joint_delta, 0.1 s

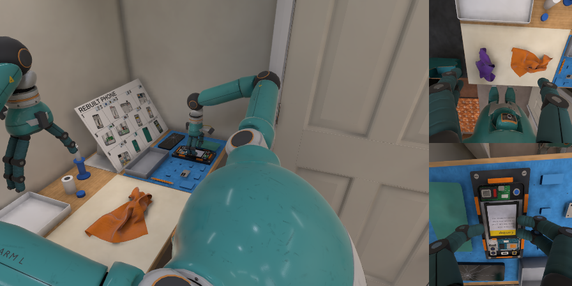R joints 93 117 -90 103 105 -67 -85, 376 -551 29, 0 0 -100, 0 100 0, 50, tips 0 -34 131, 12 33 132, -12 32 132. L joints 131 44 -60 80 -71 115 -17, 480 45 314, 0 0 -100, 0 -100 0, 126, tips 0 75 145, 12 -74 147, -12 -74 147. Torso joints 400. Base. Camera -37 379 664, 29 -81 -50, -94 -34 2

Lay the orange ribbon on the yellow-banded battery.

R500500500500500501500493t500504499i500497499m500497499 L499500500501500500500500 B500500500
